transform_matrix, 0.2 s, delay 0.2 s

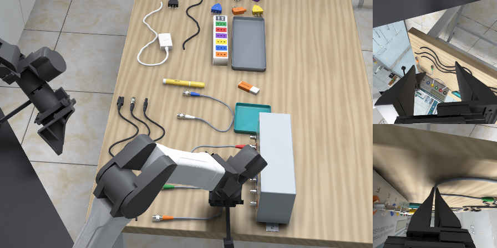R 523 -181 16, 34 55 -77, -85 53 0, 3. L 230 112 96, 31 -61 -73, 31 79 -53, 75. Camera -42 -908 1210, 37 60 -71, 86 -51 2
right matrix: -0.406 -0.850 0.336 0.523 -0.651 0.527 0.546 -0.181 -0.641 0.003 -0.767 0.016; gripper: 0.003
left matrix: -0.900 0.311 0.306 0.230 0.064 0.788 -0.613 0.112 -0.431 -0.532 -0.729 0.096; gripper: 0.075

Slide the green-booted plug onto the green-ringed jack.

right matrix: -0.421 -0.836 0.352 0.530 -0.648 0.549 0.529 -0.183 -0.635 -0.005 -0.773 0.097; gripper: 0.004
